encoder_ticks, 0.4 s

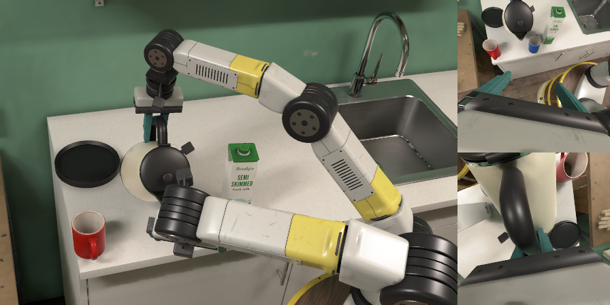R joints -8 43 -6 48 -6 85 54, 744 -140 1138, 8 -1 -100, 77 64 5, 23. L joints -47 -10 -58 101 16 79 94, 466 200 1248, 17 -53 -83, -95 -31 0, 110. Camera 151 921 2140, 26 -72 -65, -90 -43 11
1954,2532,1983,2594,1976,3020,2667,23,1508,1933,1389,3193,2232,2946,3117,110

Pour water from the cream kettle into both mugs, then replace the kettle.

1936,2510,2005,2616,1932,2977,2524,0,1508,1933,1389,3193,2232,2946,3117,110
